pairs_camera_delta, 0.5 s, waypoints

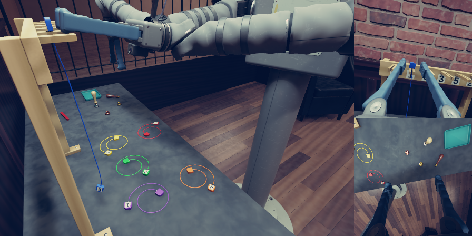R -283 -258 926, 0 86 50, -51 -43 74, 124. L -186 -165 333, -81 9 -57, -56 -42 72, 42. Camera 484, 0 -86 -50

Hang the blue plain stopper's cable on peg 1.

R: position x=+0 y=+0 z=+0 | L: position x=+76 y=-34 z=+38 rotation rx=+0.1 ry=-0.2 rz=-0.4 grip=+61
